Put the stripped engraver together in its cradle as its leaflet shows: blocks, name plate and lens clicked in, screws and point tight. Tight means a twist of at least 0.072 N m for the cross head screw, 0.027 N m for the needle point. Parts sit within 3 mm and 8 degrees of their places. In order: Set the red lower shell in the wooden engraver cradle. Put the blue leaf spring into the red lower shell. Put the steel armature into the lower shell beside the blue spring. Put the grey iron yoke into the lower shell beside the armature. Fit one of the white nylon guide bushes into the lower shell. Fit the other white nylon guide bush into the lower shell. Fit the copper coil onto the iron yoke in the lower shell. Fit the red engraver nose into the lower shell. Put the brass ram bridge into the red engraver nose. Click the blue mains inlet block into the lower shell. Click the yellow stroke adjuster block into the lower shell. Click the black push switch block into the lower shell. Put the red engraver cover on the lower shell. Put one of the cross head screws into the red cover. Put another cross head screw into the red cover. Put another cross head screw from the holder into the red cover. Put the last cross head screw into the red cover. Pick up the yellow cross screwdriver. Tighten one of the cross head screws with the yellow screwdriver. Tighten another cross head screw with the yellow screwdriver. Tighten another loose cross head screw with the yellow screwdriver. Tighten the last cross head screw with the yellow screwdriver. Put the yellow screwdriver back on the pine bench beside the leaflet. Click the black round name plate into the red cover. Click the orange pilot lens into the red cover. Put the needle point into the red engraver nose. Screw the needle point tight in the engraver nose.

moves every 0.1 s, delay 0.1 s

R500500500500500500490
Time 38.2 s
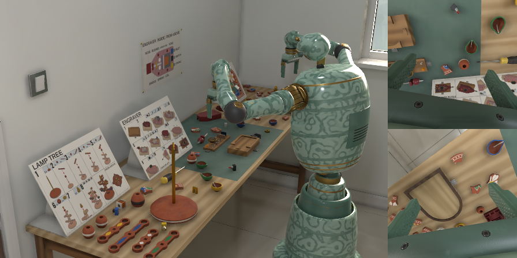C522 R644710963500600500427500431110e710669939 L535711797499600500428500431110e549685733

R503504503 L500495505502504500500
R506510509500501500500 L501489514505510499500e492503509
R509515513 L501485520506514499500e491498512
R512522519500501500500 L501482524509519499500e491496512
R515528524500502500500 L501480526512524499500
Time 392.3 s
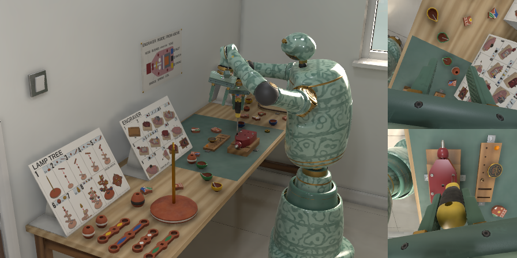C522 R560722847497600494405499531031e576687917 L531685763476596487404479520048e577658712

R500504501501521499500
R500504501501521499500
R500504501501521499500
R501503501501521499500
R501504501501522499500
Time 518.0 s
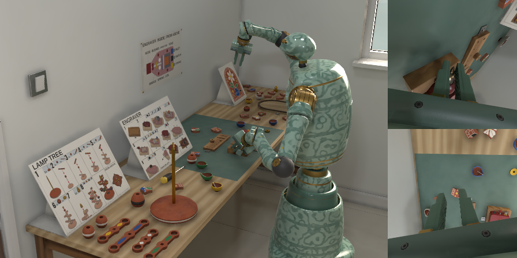C522 R565685928483596521596521480021e628656956 L554765821457562566440426530020e599738716

hold
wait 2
L502497497495500490500
L504493494490501479500
L504488491487501473500
L503482489485501471500
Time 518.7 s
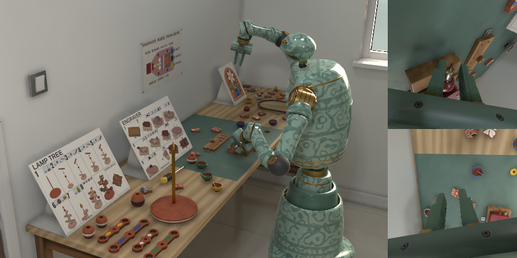C522 R565685928483596521596521480021e628656956 L554764819467571562430438534021e593736717

L500475487485501472500
L496468487486501474500
L490462487487501476500
L486458486489501479500
L488458486494501487500
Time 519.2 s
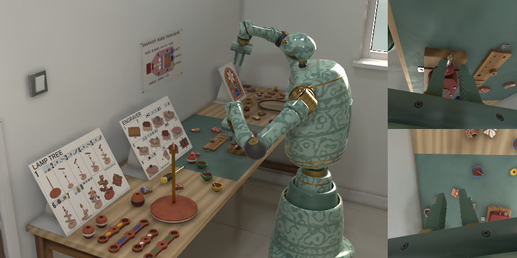C522 R565685928483596521596521480021e628656956 L553750813507591541411487544021e569719724

L491461486
L494468487
L496476490
L498487495
L499496499
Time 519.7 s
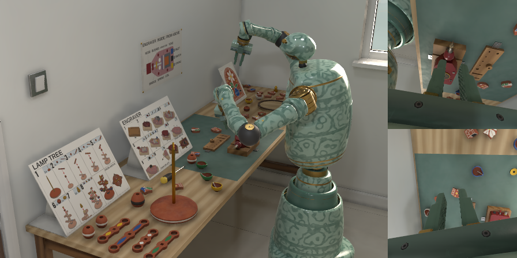C522 R565685928483596521596521480021e628656956 L548730806518591537410500544021e563704722

hold
hold
hold
hold
hold
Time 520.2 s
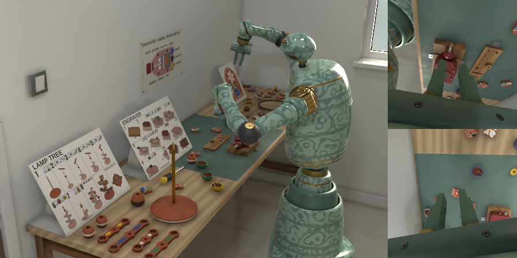C522 R565685928483596521596521480021e628656956 L548730806518591537410500545021e563704723

hold
hold
hold
hold
hold
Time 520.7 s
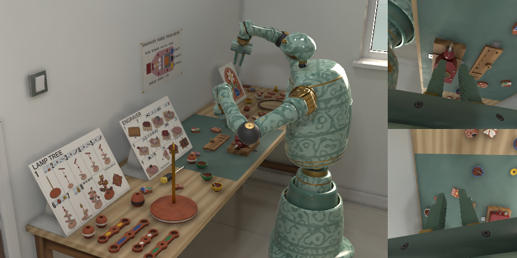C522 R565685928483596521596521480021e628656956 L548730806518591537410500545021e563704723

done
